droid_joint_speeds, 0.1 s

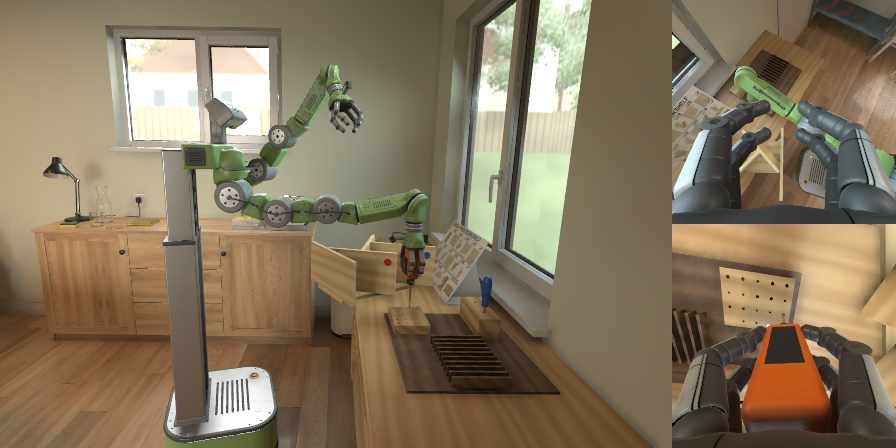R joints 17 71 12 20 45 -128 -56, 690 -386 914, 0 -1 -100, 9 100 -1, 35, tips 18 -25 145, 18 25 145, -18 26 146, -18 -24 145. L joints -35 114 18 13 82 -143 123, 498 -224 1424, 17 -62 -77, -97 -26 0, 30, tips 18 22 147, 18 -23 147, -18 -23 146, -18 23 146. Torso joints 592. Base. Camera 74 -1603 1362, 26 94 -20, 97 -26 1

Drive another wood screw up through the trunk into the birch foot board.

[0.00, 0.00, 0.01, 0.00, 0.00, 0.00, 0.00, 0.84, 0.000, 0.000, 0.000, 0.000, 0.000, 0.000, 0.000, 0.000, 0.000, 0.000, 0.000, 0.000, 0.00, 0.00, 0.00, 0.00, 0.00, 0.00, 0.00, 0.76, 0.000, 0.000, 0.000, 0.000, 0.000, 0.000, 0.000, 0.000, 0.000, 0.000, 0.000, 0.000, 0.000, 0.000, 0.000, 0.00]
